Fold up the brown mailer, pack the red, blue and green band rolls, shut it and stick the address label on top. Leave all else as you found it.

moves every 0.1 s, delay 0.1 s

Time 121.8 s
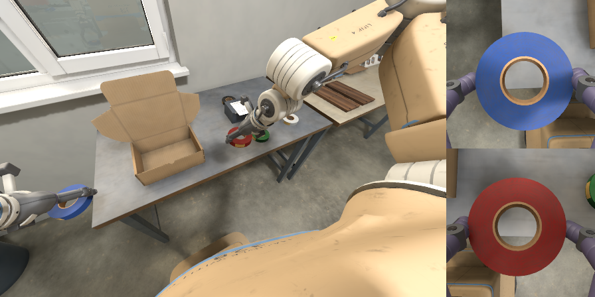C550 R520594346478587545589500545081t500448646i500545647e581510332 L404595287478587545589500545081t500553646i500455645e381510231 E473550

hold
hold
hold
hold
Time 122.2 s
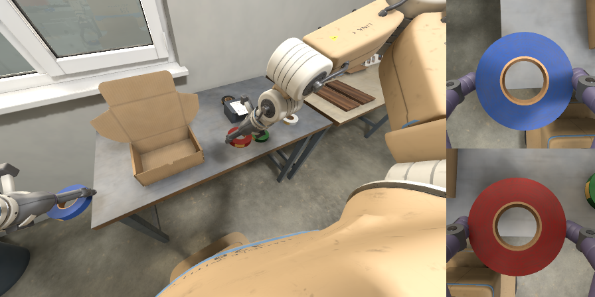C550 R520594345477587545589500545081t500448646i500545647e579510331 L404595286478587545589500545081t500553646i500455645e380510230 E473550

hold
R477499499500498500500
R453500499500495500500
R440501499500491500500
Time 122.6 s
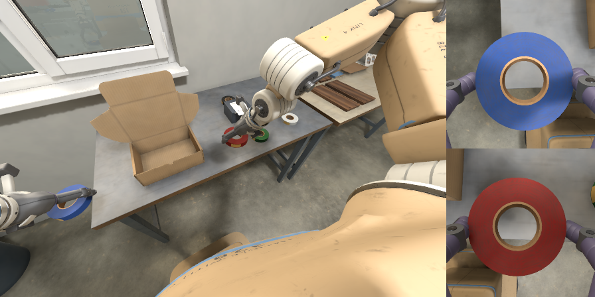C550 R513594345476587544588500547081t500448646i500545647e576509331 L404594286477587545589500545081t500553646i500455645e379510230 E473550

R440501499500487500500
R442500499501486501500e463507500
R442500499501485501500e464507498
R442500500500485501500e464508496
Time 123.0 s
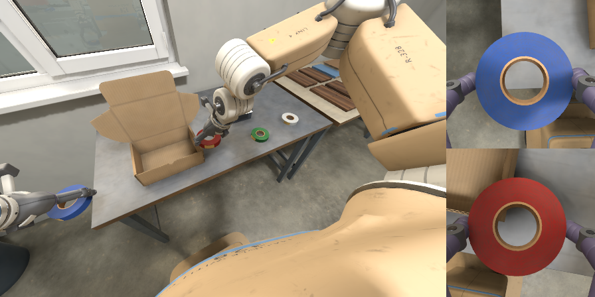C550 R489595345470587540579500561081t500448646i500545647e558511332 L404595286478587545589500545081t500553646i500455645e380510230 E473550

R441501500500485501500
R441500500500485501500
R443502500501486501500
R446507502501489501500
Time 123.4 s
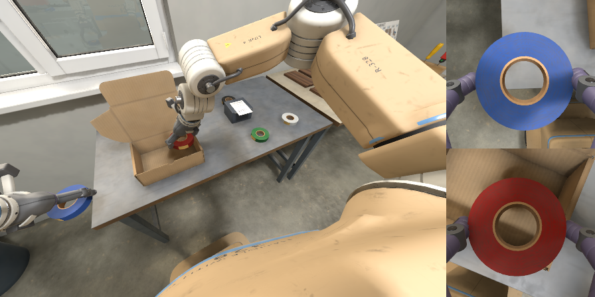C550 R461597345462587531563500578081t500448646i500545647e538516328 L404595286478587545589500545081t500553646i500455645e380510230 E473550

R453512504501492501500
R472509503
R490502501
hold
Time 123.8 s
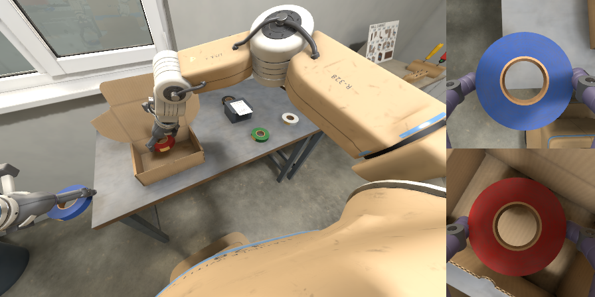C550 R448601346460587529557499582081t500448646i500545647e529521324 L404595286478587545589500545081t500553646i500455645e381510230 E473550

R502498500500500501500
R502501500500500501500
R501515502
R501530503
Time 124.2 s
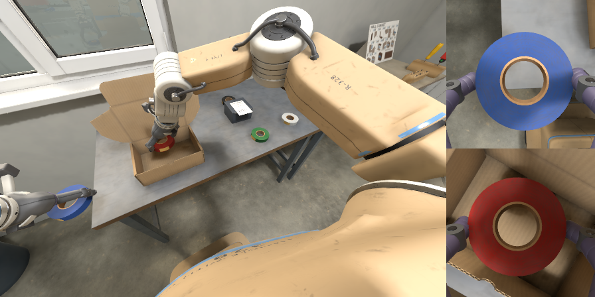C550 R448603347459587529558500582081t500448646i500545647e528523325 L404595286478587545589500545081t500553646i500455645e380510230 E473550

R501539503
R501539503
R501539502
R500535500
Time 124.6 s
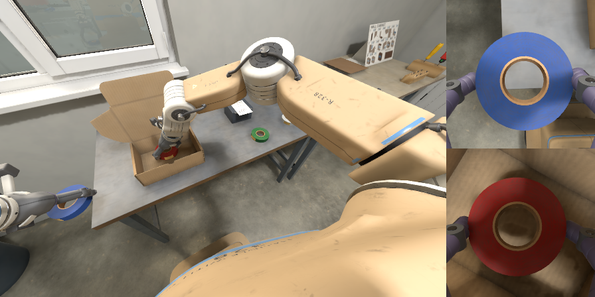C550 R448620348459587529558500582081t500448646i500545647e526534325 L404595286478587545589500545081t500553646i500455645e380510230 E473550

R501527499
R501516499t500512500i500483498
R502507499t500504500i500494500
Rt500499500i500501500
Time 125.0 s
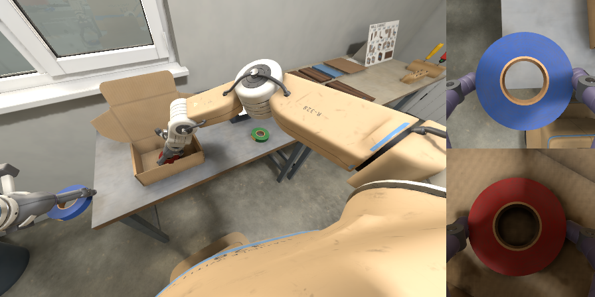C550 R447628348459587529557500582081t500448646i500546647e524540324 L404595286478587545589500545081t500553646i500455645e380510230 E473550

Rt500497500i500503500
Rt500495500i500505500
Rt500490500i500514500
Rt500494500i500511500
Rt500498500
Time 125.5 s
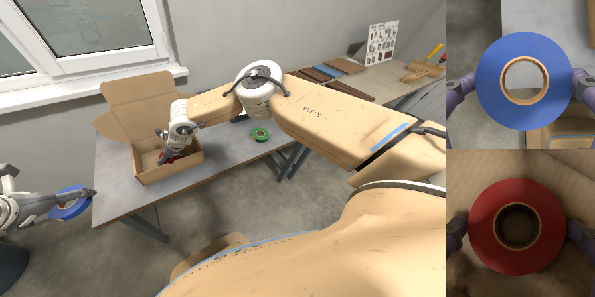C550 R447628348459586529557500582095t500441646i500552647e524540324 L404595286478587545589500545081t500553646i500455645e380510230 E473550

Rt500502500
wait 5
R502499500
R503499500
R503499500
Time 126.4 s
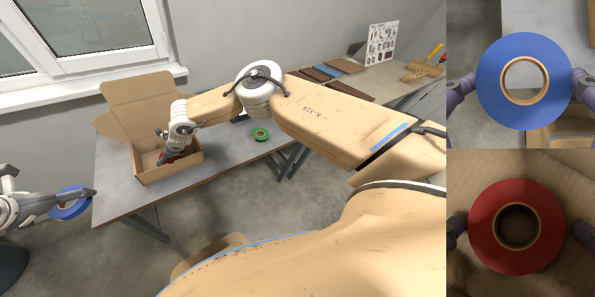C550 R447628348459586529557500582103t500440646i500559647e524540324 L404595286478587545589500545081t500553646i500455645e380510230 E473550

hold
hold
R503480497
R504461494
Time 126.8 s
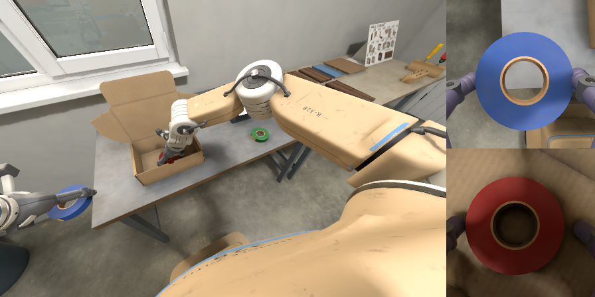C550 R448626348459586529557500582103t500440646i500559647e525538325 L404595286478587545589500545081t500553646i500455645e380510230 E473550

R504451493
R504453493
R504452493
R507455493
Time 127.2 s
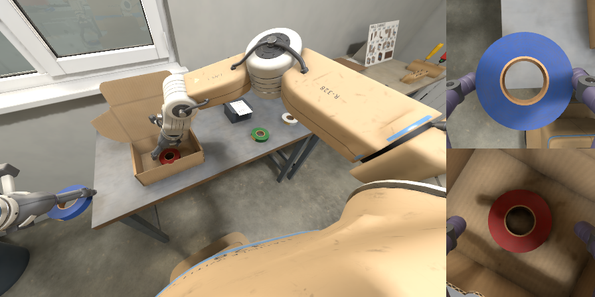C550 R449609346459586529557500582103t500440646i500559647e528528326 L404595286478587545589500545081t500553646i500455645e380510230 E473550

R525469496500505499500
R545485499499509499500
R556493500499511500500
R558495501500511500500 L504498503
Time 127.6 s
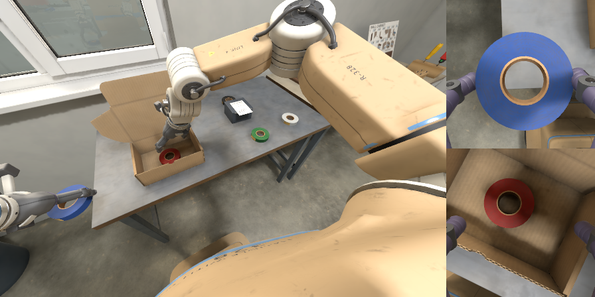C550 R461599345461587532564500577103t500440646i500559647e536518328 L404595286478587545589500545081t500553646i500455645e381510230 E473550

R557496501500511500500 L516499519500502500500
R557496501500512499500e535490506 L529500537500505500500
R558496501499512499500 L538500547500509500500
R558496501499511499500 L539500547500513500500
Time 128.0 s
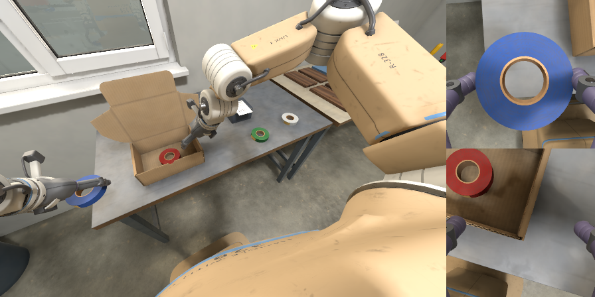C550 R487597345467586539577500564103t500440646i500559647e556513333 L413595299481587545592500539081t500553646i500455645e387511242 E473550

R557495500500511499500 L538499547501515500500
R557495500500512499500 L538499548501515500500
R557495500500512499500 L537500548501515500500e527506527
R553496500499511499500 L537500548501515500500
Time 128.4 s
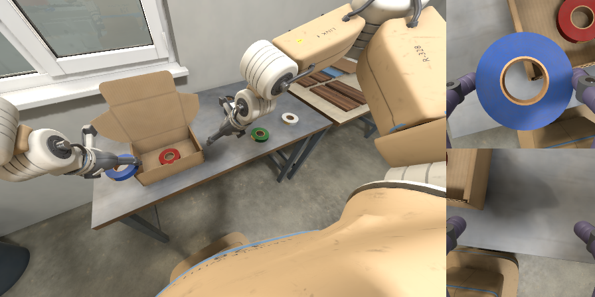C550 R507595346473586543585500553103t500440646i500559647e568512333 L427596316489587548598500522081t500553646i500455645e395513251 E473550

R534497500499507499500 L537500549501515500500
R514499499 L536501549501514500500
R502500499500501499500 L531507546502511500500
L526512541502508499500
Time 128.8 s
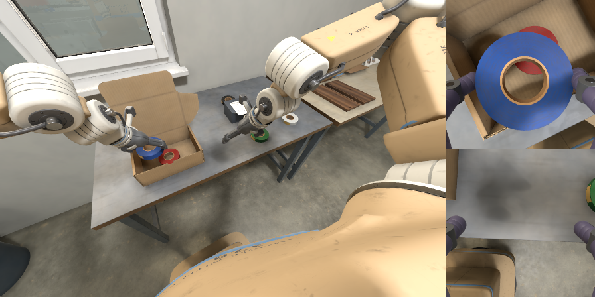C550 R519594346477587544589500546103t500440646i500559647e579511331 L443598339499587549600501501081t500553646i500455645e412518265 E473550

L516509525
L506502509501502500500
hold
hold
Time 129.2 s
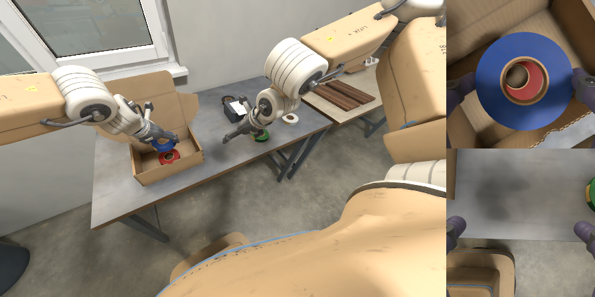C550 R519595346477587544589500546103t500440646i500559647e579511331 L447601346501587549600500497081t500553646i500455645e418521268 E473550

L499498499501500500500
L500499499
R499498498
R498498498
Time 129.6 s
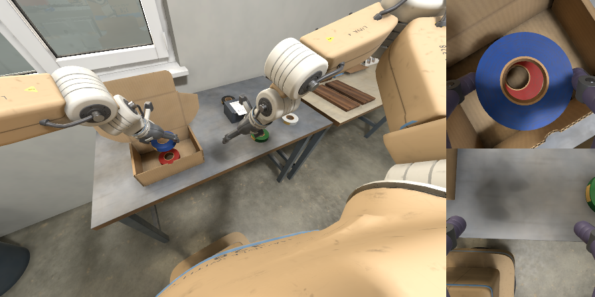C550 R519595346477587544589500546103t500440646i500559647e579511331 L447601346501587550600500497081t500553646i500455645e418521268 E473550

hold
hold
hold
L498517500
L496537502
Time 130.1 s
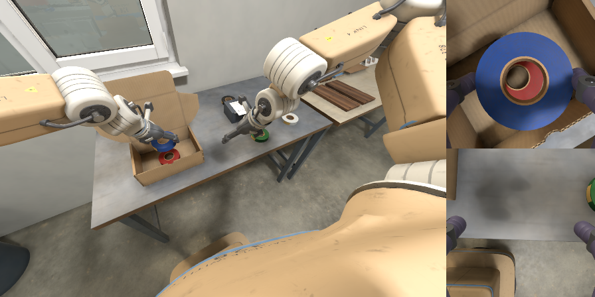C550 R518594346477587544589500546103t500440646i500559647e579511331 L447601346501587550600500497081t500553646i500455645e418521268 E473550

L495548503
L497545502
L499532500
L499518499t500488500i500517499
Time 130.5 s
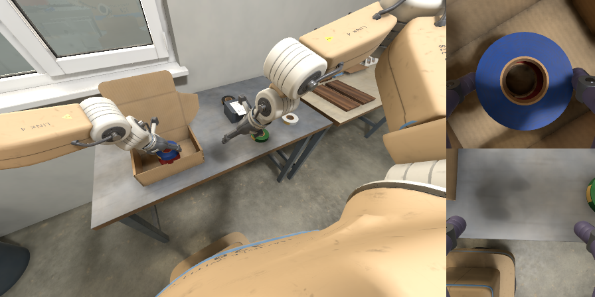C550 R519594346477587544589500546103t500440646i500559647e579511331 L446620347501587550600500497081t500553646i500455645e420535270 E473550

Lt500496500i500506500
L500501498t500501500i500499501
Lt500503500i500497501
Lt500505500i500495501
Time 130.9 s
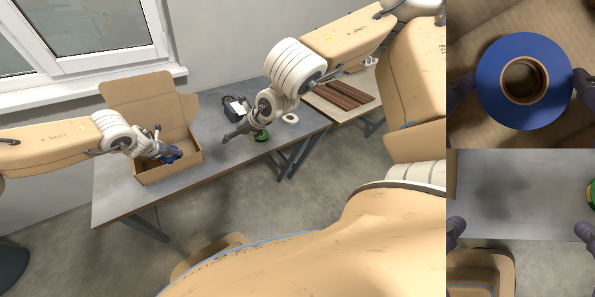C550 R519594346477587544589500546103t500440646i500559647e579511331 L446623348501587550600500497085t500554646i500453646e420537270 E473550

Lt500511500i500485500
Lt500505500i500489500
Lt500501500
Lt500497500i500499500
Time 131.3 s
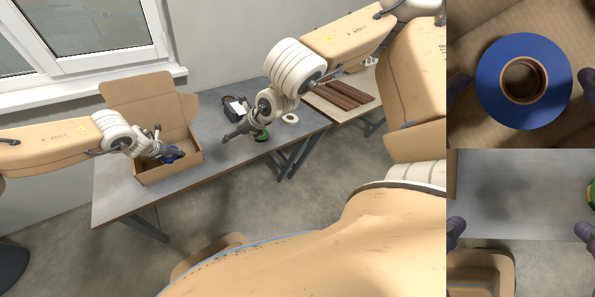C550 R518594346477587544589500546103t500440646i500559647e579511331 L446623348501587550600500497105t500562646i500441647e420537270 E473550

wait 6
L499498497
hold
hold
hold
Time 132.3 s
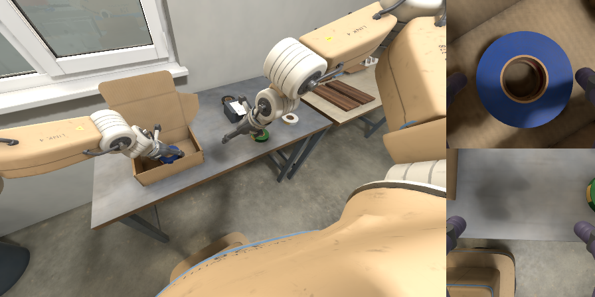C550 R518594346477587544589500546103t500440646i500559647e579511331 L446623347501587550600500497103t500560646i500441647e419537270 E473550

L501476495
L503453492
L504440490
L503443487499499500500
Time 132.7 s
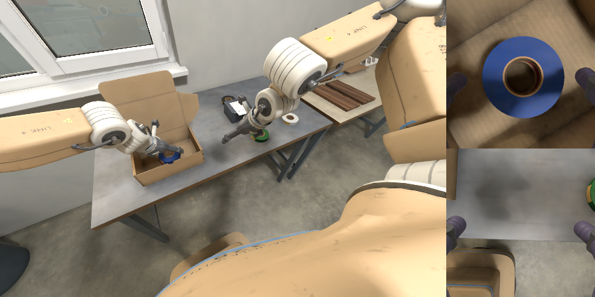C550 R519594346477587544589500546103t500440646i500559647e579511331 L447612346501586551600500497103t500560646i500441647e417526268 E473550

L489461474499495500500
L474482461500491500500
L464493453500489499500
R502498501500501500500t500495500i500505500 L463495452499488499500
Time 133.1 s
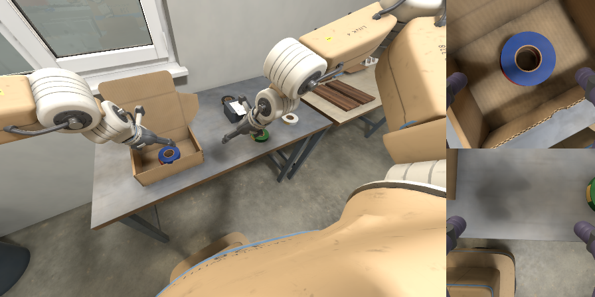C550 R518595346477587544589500546103t500440646i500559647e578511331 L442599336498586551600501503103t500560646i500441647e409518263 E473550

R518499515500505500500e520504497 L463495452499488500500
R535500530501509500500 L464495453499488500500
R545501538501511500500 L464495452499488500500
R545501539500512500500 L464495452499488500500
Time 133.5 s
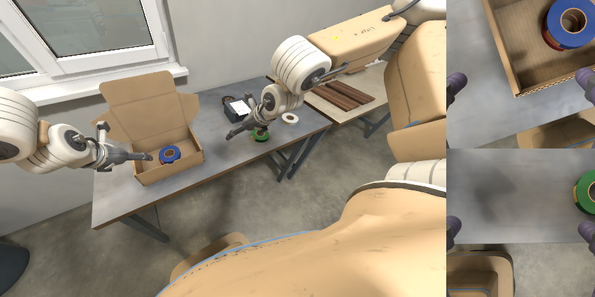C550 R528595355481587546592500538112t500435646i500564647e592515329 L425597315490586549598499522103t500560646i500441647e392515250 E473550

R545502539500512500500 L463495452499488501500e477491469
R543505539501512500500 L463496452499487500500e478492467
R534517535501512500500 L463495452499487500500e478495464
R522527530501512500500 L465496454499488500500e479498463
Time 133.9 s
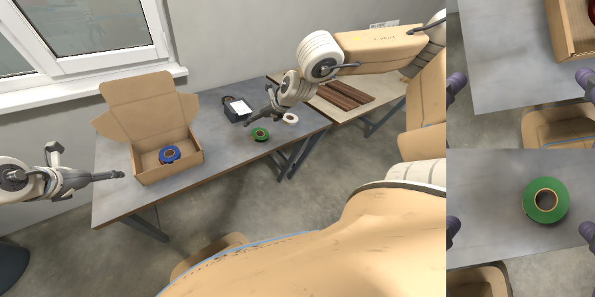C550 R544597370487587548597501524112t500435646i500564647e602520326 L412595299483586547594499535103t500560646i500441647e385512240 E473550

R510520517501507499500 L478498471499493500500
R503507505 L491499488
R500500499501501500500
hold
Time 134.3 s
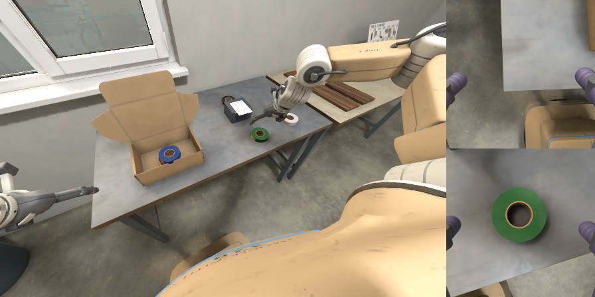C550 R551605378493587549599500514112t500435646i500564647e603525327 L403595287478587545589499545103t500560646i500441647e379511229 E473550

hold
R499498499
hold
R499510503
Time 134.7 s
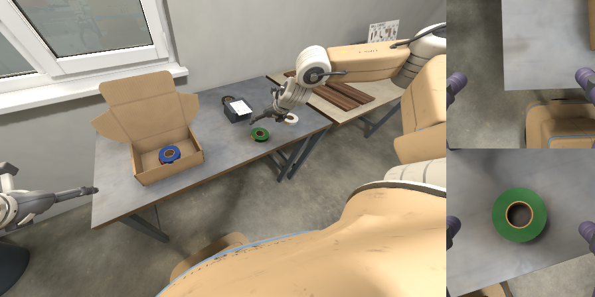C550 R550605378493587550599500513112t500435646i500564647e602525327 L403595287478587544589500545103t500560646i500441647e379511229 E473550

R498530509
R499547512e487521510
R499553510e487526510
R500543505t500513500i500489500e492526506
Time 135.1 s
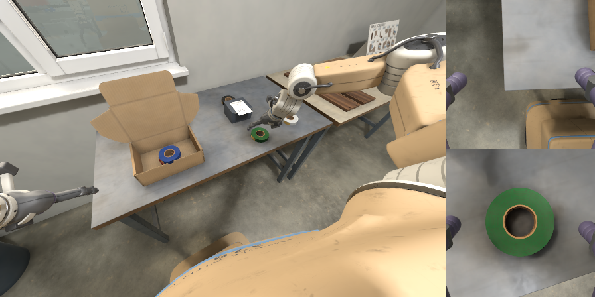C550 R550619382494587549599500513112t500435646i500564647e599529329 L403594287478587544589500545103t500560646i500441647e379511229 E473550

R500525500e497520502
R500511498i500489500e499510501
Rt500504500i500489500e498502501
Rt500503500i500489498
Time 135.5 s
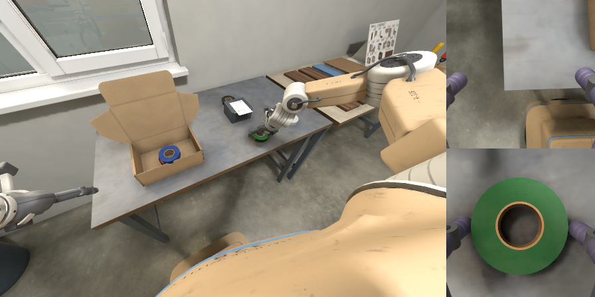C550 R550629383494587550599500513088t500447646i500552647e597537331 L403594287478587544589500545103t500560646i500441647e379511229 E473550

Rt500502500i500491496
Rt500499500i500495500
Rt500506501i500489502
Rt500512501i500483502
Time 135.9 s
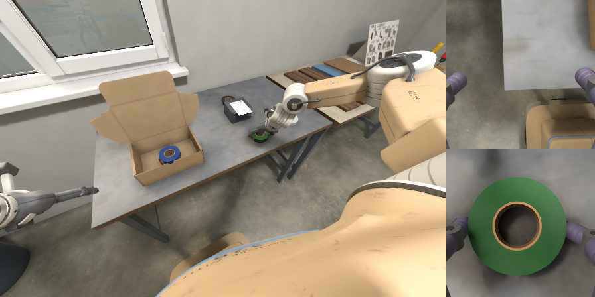C550 R550629383493587550599500513085t500446646i500547645e597537331 L403595287478587544589500545103t500560646i500441647e379511229 E473550

Ri500483500
Rt500517499i500478497
R500499499
hold
Rt500515499
hold
R499484497
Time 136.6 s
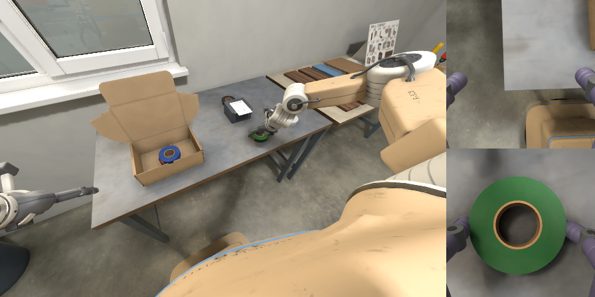C550 R550629383493587550599500513082t500448646i500546647e597537331 L403595287478587544589500545103t500560646i500441647e379511229 E473550

R498460495
R495441492500496500500
R490434489500491500500
R478444485500488500500
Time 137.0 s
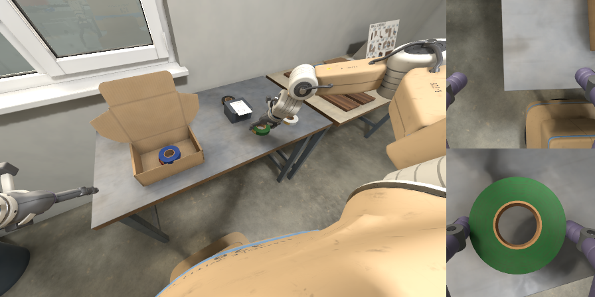C550 R548613381491586549599500517082t500448646i500546647e600531329 L403595287478587544589500545103t500560646i500441647e379511229 E473550

R461457482500486499500
R447474479500485499500e467480512
R441488479500485499500e460485514 L499499499
R440495478500486500500e458490513
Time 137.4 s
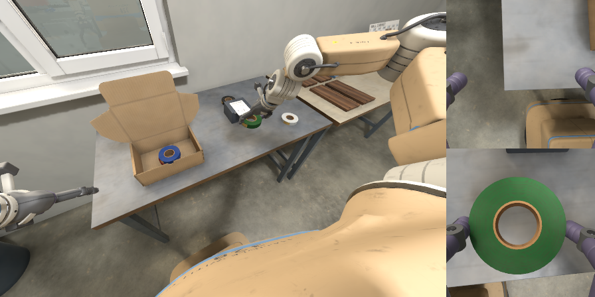C550 R532598374482586547593500536082t500448646i500546647e596522330 L403595287478587544589500545103t500560646i500441647e379511229 E473550

R438497477500486500500
R440498478499486500500
R440498478499485501500
R440498479500485501500
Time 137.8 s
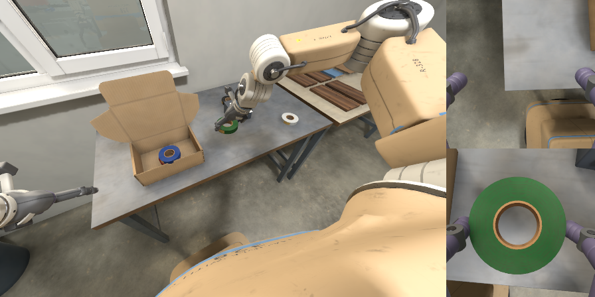C550 R506598365474587542584499554082t500448646i500546647e577519334 L403594287478587544589500546103t500560646i500441647e379511229 E473550

R439497478500485501500
R440497479500486500500
R441498478500486500500e452501494
R439498478500485501500e452502491
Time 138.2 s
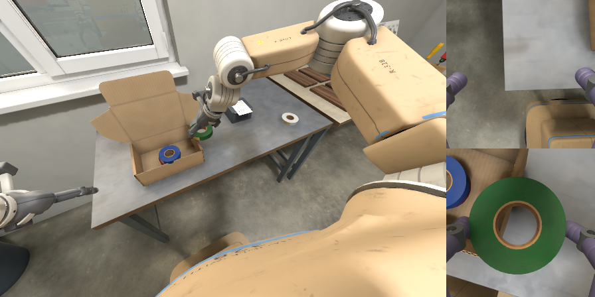C550 R477598355465587534569499572082t500448646i500546647e553519334 L403594287478587544589500546103t500560646i500441647e380511229 E473550

R441497479500485501500e454503488
R442501481500488501500e452506484
R445508484
R459510489
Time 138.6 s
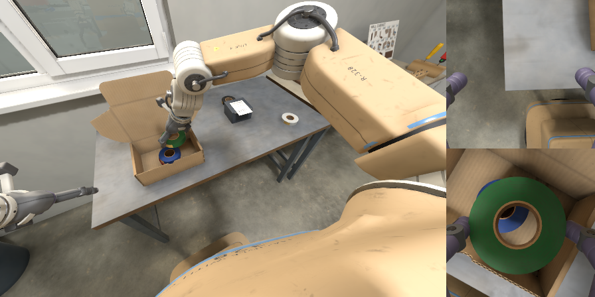C550 R453599347460587528557500582082t500448646i500546647e533521327 L403594287478587544589500546103t500560646i500441647e380511229 E473550

R480505495
hold
hold
hold
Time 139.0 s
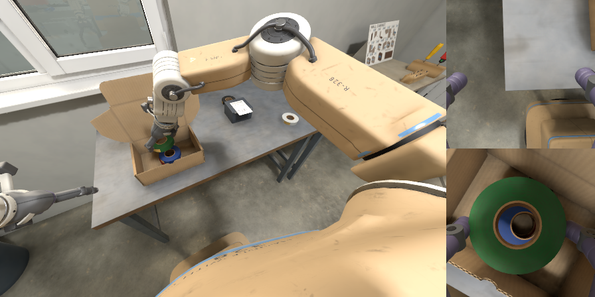C550 R448601346460587528557500582082t500448646i500546647e528523325 L403594287478587544589500545103t500560646i500441647e380511229 E473550

hold
hold
R503498500
hold
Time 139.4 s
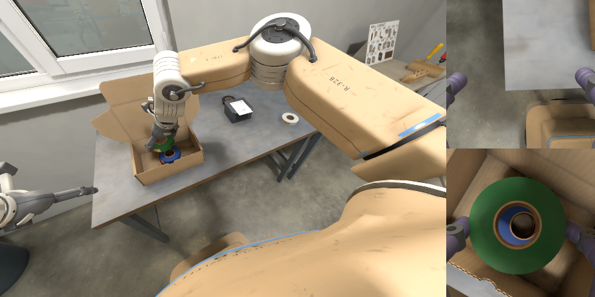C550 R448601346459587528557500582082t500448646i500546647e528523325 L403594287478587544589500545103t500560646i500441647e380511229 E473550

hold
hold
R501513501
R500527503
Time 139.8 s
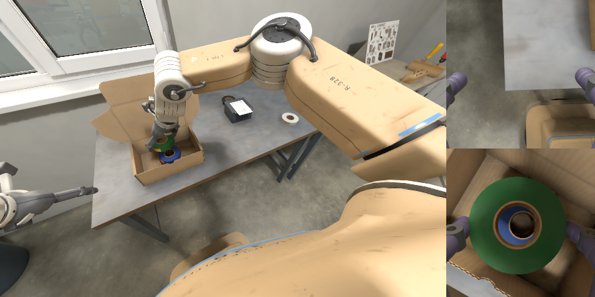C550 R448603347459587528557500582082t500448646i500546647e528524325 L403594287478587544589500545103t500560646i500441647e380511229 E473550

R499535504
R500533504
R501524502
R502515500t500512500i500483499
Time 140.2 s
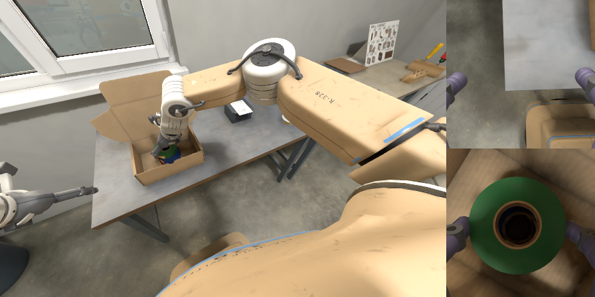C550 R447615348460587528557500582082t500448646i500546647e527531325 L403594287478587544589500545103t500560646i500441647e380511229 E473550

R501506499t500504500i500494500
Rt500499500i500501500
Rt500497500i500503500
Rt500495500i500505500
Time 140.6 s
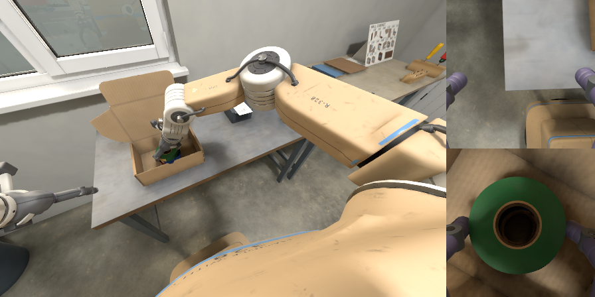C550 R447618348459587528557500582086t500446646i500548647e526534325 L403594287478587544589500545103t500560646i500441647e380511229 E473550

R502498500t500490500i500513500
Rt500495500i500510500
Rt500499500
hold
